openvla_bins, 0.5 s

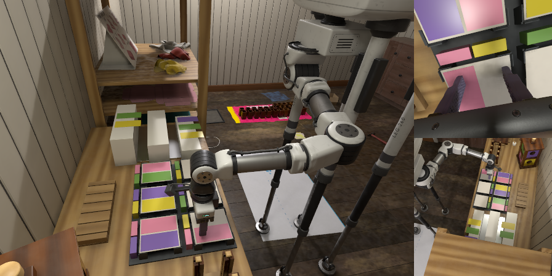R -20 249 733, -5 80 60, -20 -60 78, 62. Base. Camera 659, 4 -83 -55

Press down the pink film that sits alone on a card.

127 113 125 128 128 128 143 128 128 128
